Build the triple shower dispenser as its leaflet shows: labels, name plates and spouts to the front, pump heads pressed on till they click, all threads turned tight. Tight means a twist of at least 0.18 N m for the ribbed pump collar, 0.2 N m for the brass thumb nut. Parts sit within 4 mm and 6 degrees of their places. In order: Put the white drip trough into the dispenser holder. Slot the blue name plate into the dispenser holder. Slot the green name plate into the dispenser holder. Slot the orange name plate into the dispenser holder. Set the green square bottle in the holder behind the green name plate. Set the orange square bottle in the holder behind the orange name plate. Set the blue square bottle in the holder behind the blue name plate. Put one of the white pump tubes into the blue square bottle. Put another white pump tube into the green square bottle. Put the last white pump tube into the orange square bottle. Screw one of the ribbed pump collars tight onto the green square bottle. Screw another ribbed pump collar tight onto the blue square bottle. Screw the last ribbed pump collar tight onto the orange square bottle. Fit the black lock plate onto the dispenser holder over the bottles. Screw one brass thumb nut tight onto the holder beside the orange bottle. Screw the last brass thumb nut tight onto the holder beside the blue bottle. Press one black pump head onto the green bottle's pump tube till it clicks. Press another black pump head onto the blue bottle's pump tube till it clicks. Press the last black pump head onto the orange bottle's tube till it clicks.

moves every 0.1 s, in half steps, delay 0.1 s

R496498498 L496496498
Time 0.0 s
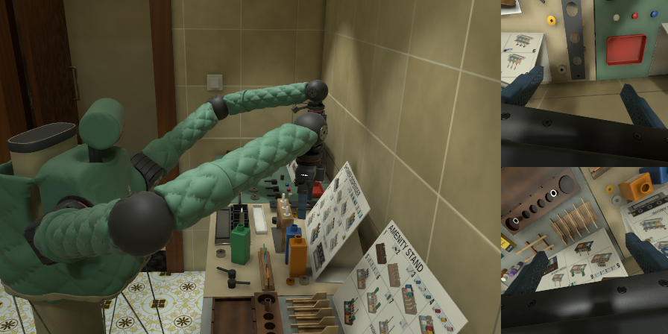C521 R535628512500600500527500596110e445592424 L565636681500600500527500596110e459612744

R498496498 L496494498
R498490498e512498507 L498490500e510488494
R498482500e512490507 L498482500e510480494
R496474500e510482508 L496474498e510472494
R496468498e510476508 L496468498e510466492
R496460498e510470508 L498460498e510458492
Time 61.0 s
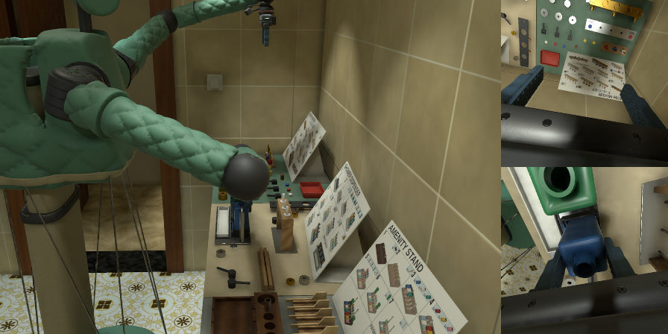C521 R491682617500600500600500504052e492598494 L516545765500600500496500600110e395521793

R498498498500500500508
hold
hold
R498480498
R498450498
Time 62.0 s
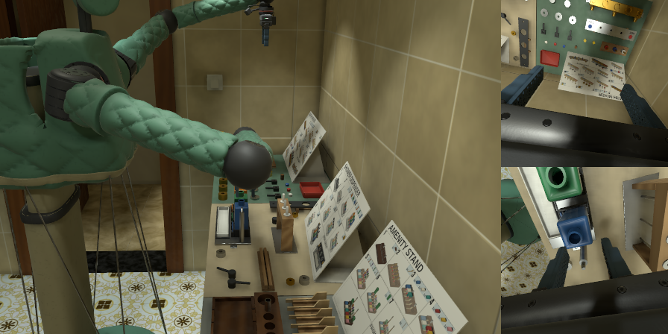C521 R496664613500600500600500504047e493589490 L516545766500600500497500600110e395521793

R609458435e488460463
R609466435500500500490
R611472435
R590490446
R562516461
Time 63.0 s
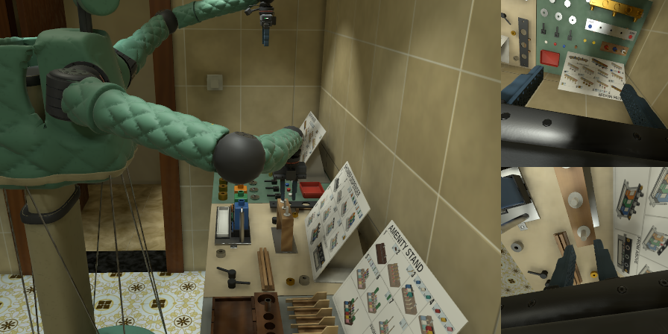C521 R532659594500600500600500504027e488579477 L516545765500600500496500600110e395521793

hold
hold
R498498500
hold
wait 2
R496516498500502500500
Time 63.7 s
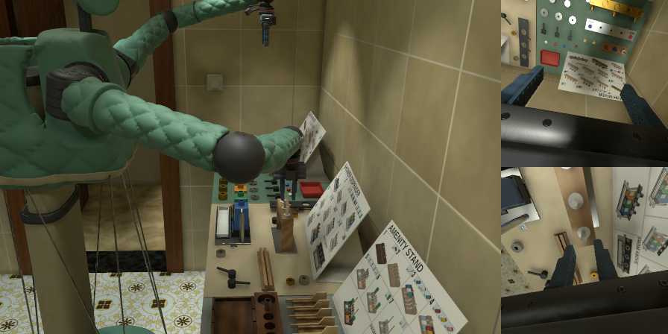C521 R531659594500600500600500504027e488579477 L516545765500600500497500600110e395521793

R496536500
R496546500
R498542498
R498538496
R498534498500500500473e507516518
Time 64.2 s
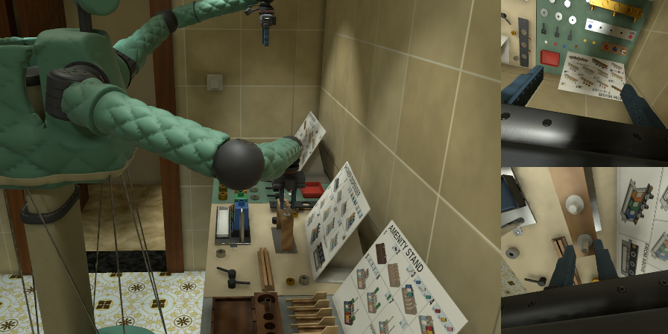C521 R531669594500600500600500503027e488584478 L516545765500600500497500600110e395521793

R498522498
hold
hold
hold
hold
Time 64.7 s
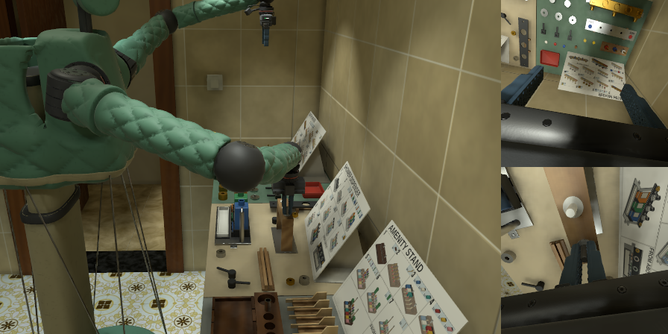C521 R531673594500600500600500503009e488585479 L516544765500600500496500600110e395521793

R498492498
R498466498
R498436498
R498410498
R498398498
R498392498
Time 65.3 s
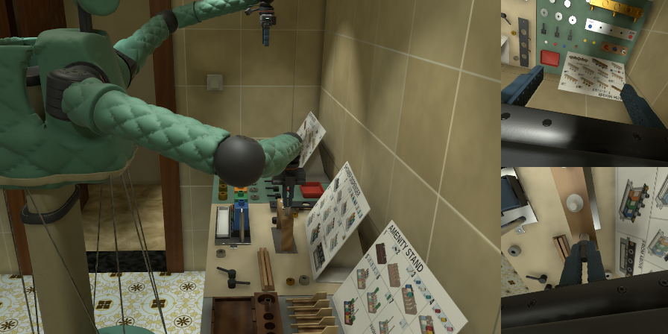C521 R531662594500600500600500503009e488581478 L516545765500600500496500600110e395521793

R494394500e508450502
R480404507
R463416518
R432438535
R406458550
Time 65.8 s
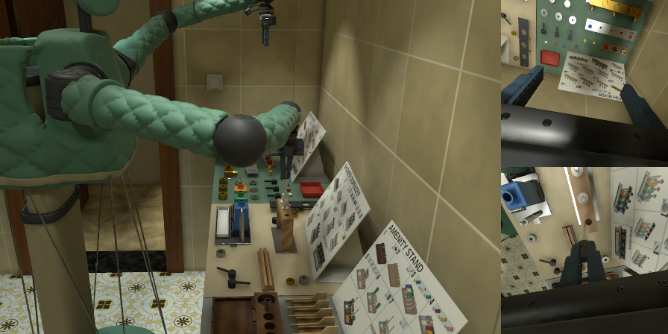C521 R528637596500600500600500503009e489568476 L516544765500600500496500600110e395521793

R391476557
R387482559e526500549
R393490557e526504551
R398500553e527508557 Le516496495
R426520538
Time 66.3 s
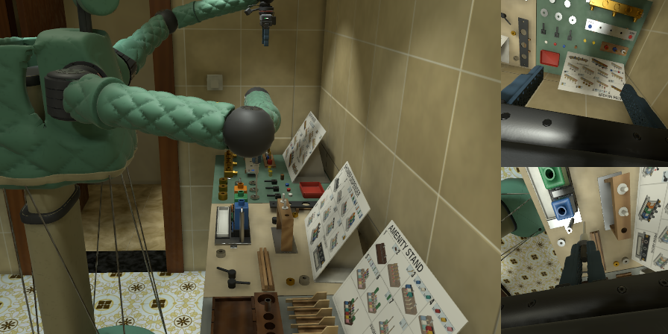C521 R501630611501600499600499503009e494566485 L516544766500600500496500600110e395520793

R455532522
R480522507
hold
R498498496502500500500
hold
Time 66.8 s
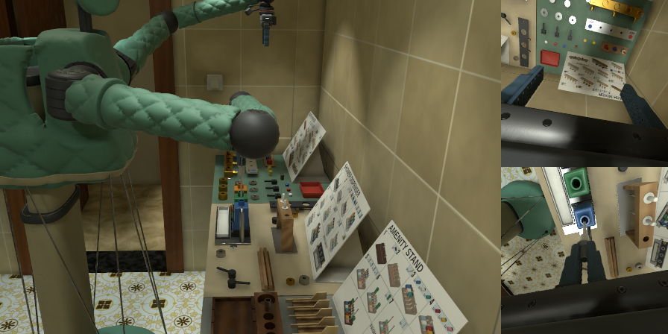C521 R491636617500600499600500503009e497570491 L516545765500600500497500600110e396521793

R498502500
R500530500
R500562498
R498586498
R498594498
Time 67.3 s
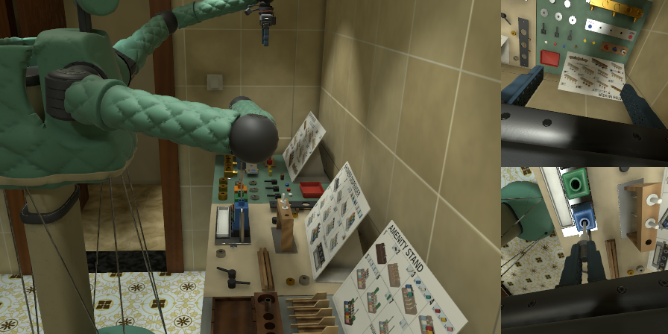C521 R491642617500600500600500503009e496574491 L516545766500600500496500600110e395521793

R498590496500500498500e497552514
R498582496e499540516
R496568498e499536514
R496554500
R498534498
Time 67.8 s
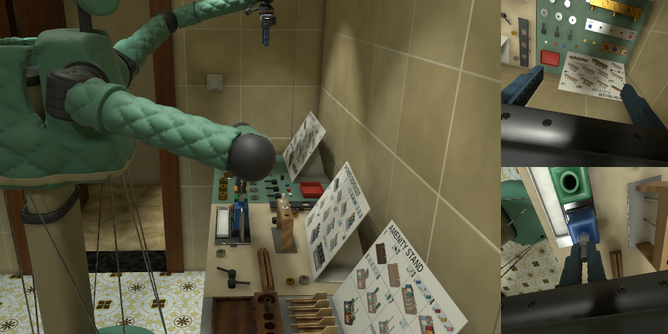C521 R491664617500600500600500503009e495586493 L516545765500600500497500600110e395521793

R500516498
hold
hold
hold
R498498498500500500513
hold
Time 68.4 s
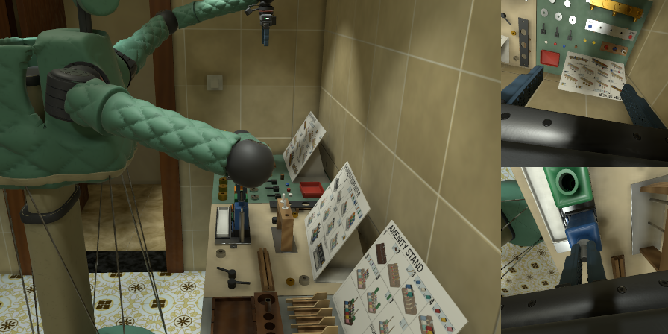C521 R491670617500600500600500504009e495589493 L516544765500600500497500600110e396521793

hold
hold
R498492498
R498466498
R504438496
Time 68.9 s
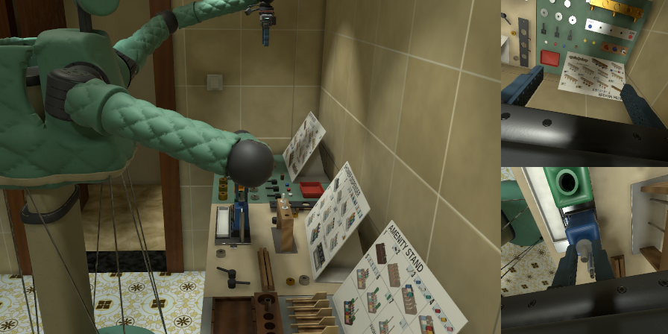C521 R491669617500600500600500504022e495589494 L516545765500600500496500600110e396521793

R535432488
R571444481500500500503
R605460473
R621474470500500500504e502470492
R627486468
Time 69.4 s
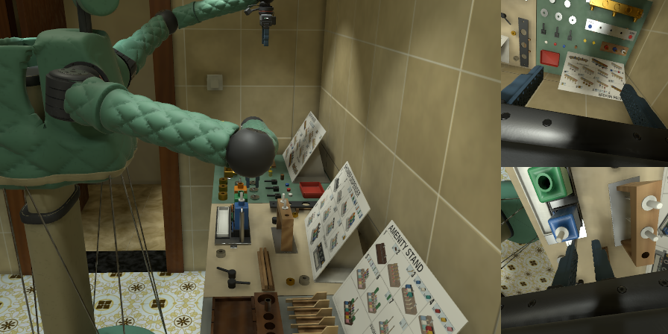C521 R501657615500600500600500504022e495580490 L516544765500600500496500600110e396521793

R619494470
R589514478
R549528486
R520524493
R504508498
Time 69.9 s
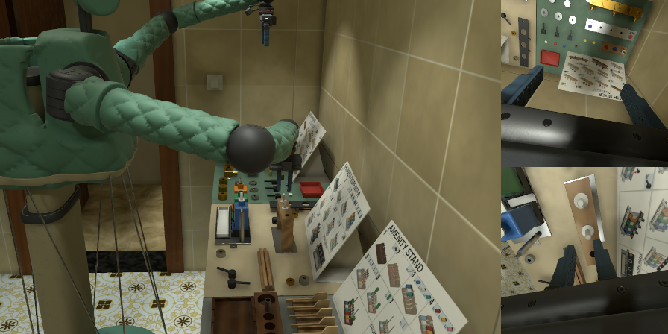C521 R530658608500600500600500503026e495578489 L516545765500600500496500600110e395521793

hold
hold
R496518498
R496538498
R496546498
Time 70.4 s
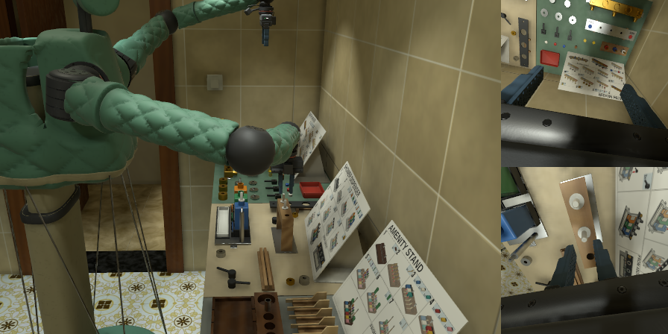C521 R531660608500600500600500503026e494580489 L516544765500600500497500600110e395521793

R498540498
R498538498
R498536496502500500474
R498522496
hold
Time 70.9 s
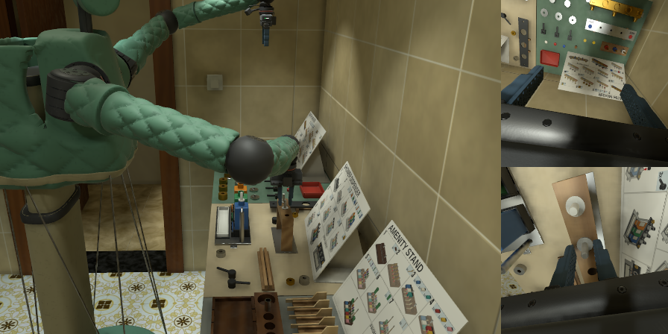C521 R530672608500600500600500504026e494586490 L516545765500600500497500600110e395521793

hold
hold
hold
R498492498
R498464498
R498432498
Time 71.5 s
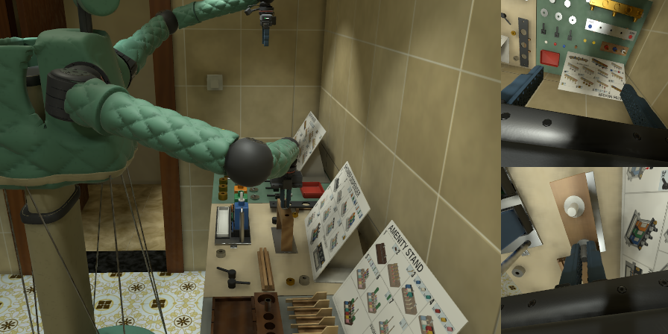C521 R531673608500600500600500504009e494586490 L516545765500600500496500600110e395521793

R498406498e510454504
R496394498e510448504
R498388500e510446506
R494392500
R476404511
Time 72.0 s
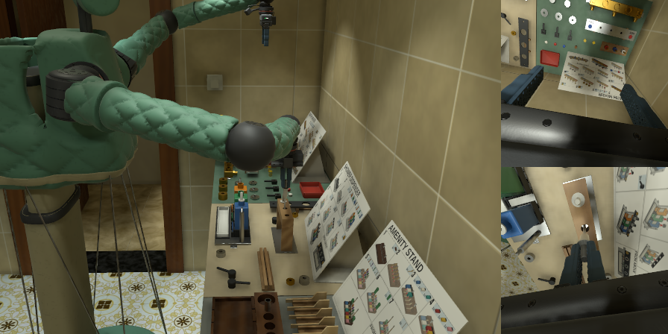C521 R530650608501600501600499504009e495574487 L516544765500600500496500600110e395521793

R457414528
R428442549
R405460567
R393478573
R393482573e527500573
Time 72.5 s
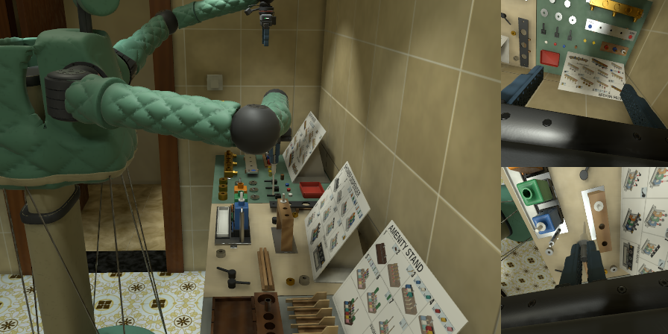C521 R517632618500600500600500504009e498566493 L516544765500600500496500600110e395521793

R393490571e528500579
R401500565 Le518490493
R424520548
R457530526
R478528509
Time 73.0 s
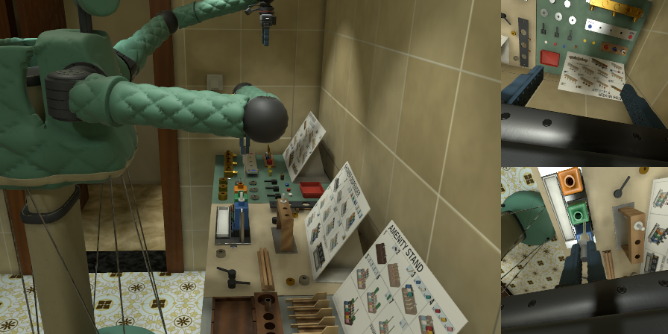C521 R492632635501600500600499504009e503566510 L516544766500600500497500600110e396520793

hold
hold
hold
R498530498
R498564500
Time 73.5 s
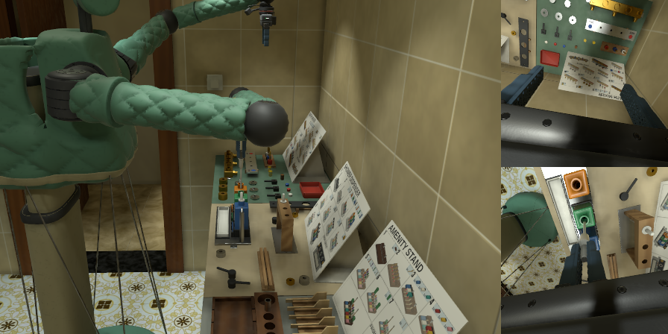C521 R490636637500600500600500503009e504569512 L516544765500600500497500600110e395521793

R498590498
R498594498
R498590498
R498580498
R496568498
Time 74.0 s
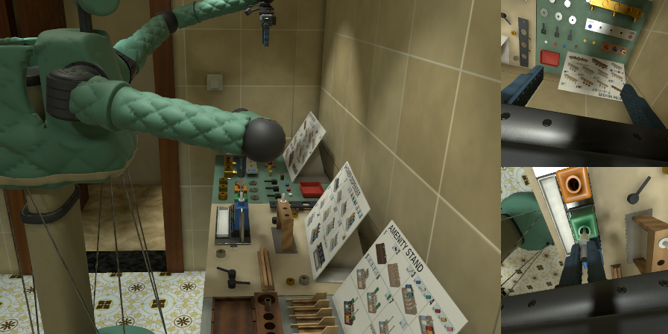C521 R490657637500600500600500503009e503581513 L516545765500600500496500600110e396521793

R498554498
R498534498
R498516498
hold
hold
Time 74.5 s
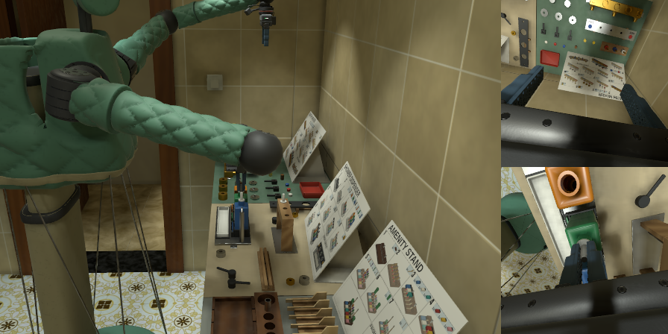C521 R490670637500600500600500504009e501589514 L516544765500600500496500600110e395521793

R498500496500500500513
hold
hold
R498496498
R498492498
R498470498
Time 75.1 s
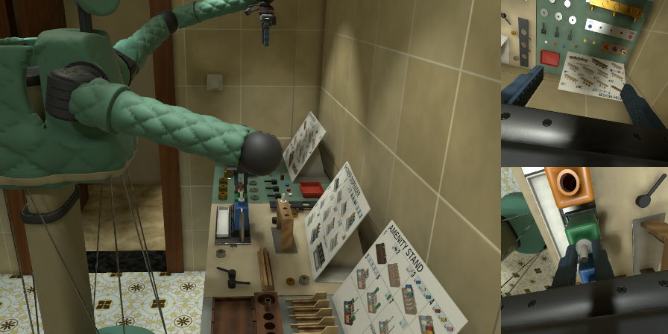C521 R490670637500600500600500504022e501589513 L516545765500600500496500600110e396521793

R502448498
R520436491
R543440480500500500503
R573454469
R594468460
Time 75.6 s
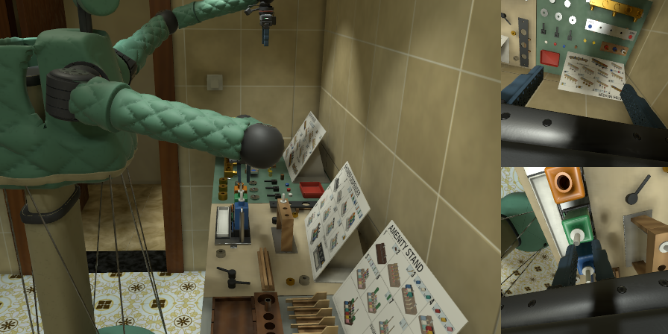C521 R494659635500600500600500504023e502583511 L516544766500600500497500600110e396521793

R604482455e495480472
R604486457e497480482
R600492459
R590500462
R565518471
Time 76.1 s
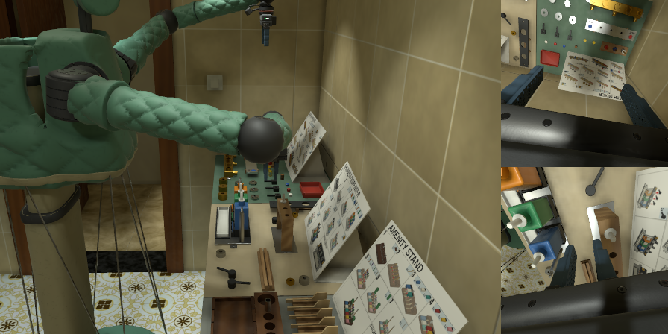C521 R518654626500600500600500504025e500576502 L516544765500600500496500600110e395521793

R535530484
R512524493
hold
R498498498
hold
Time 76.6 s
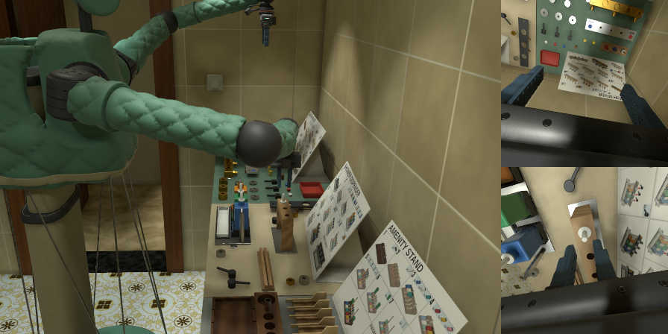C521 R530659622500600500600500504025e499579501 L516545765500600500497500600110e395521793

R498500498
R498516498
R498536498500498500500
R496546498
R498542498
R498538498
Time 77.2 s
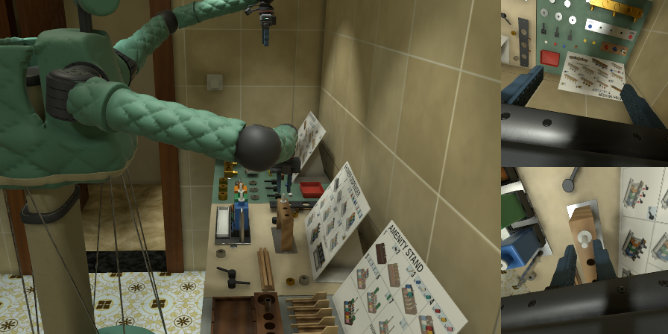C521 R530666622500600500600500504025e499582502 L516545765500600500497500600110e395521793

R498532498500500498475
R496520498
hold
hold
hold
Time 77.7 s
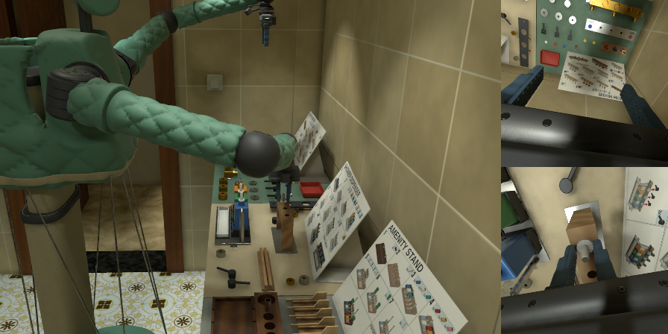C521 R530673622500600500600500504025e499586503 L516544765500600500496500600110e395521793

hold
hold
hold
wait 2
R498492498
R498468498
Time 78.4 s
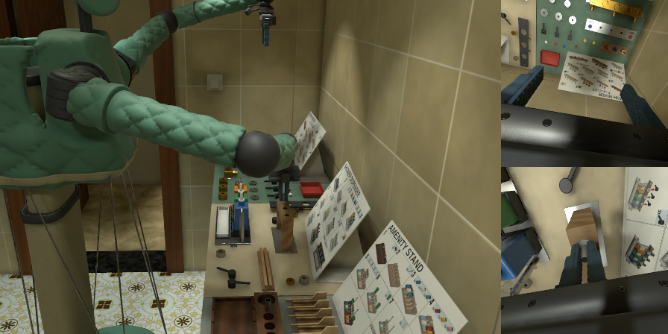C521 R530673622500600500600500504009e499586503 L516545765500600500496500600110e395521793

R498440498
R498414498
R498402498e508454502
R498398498e508448502
R496398500e508452508
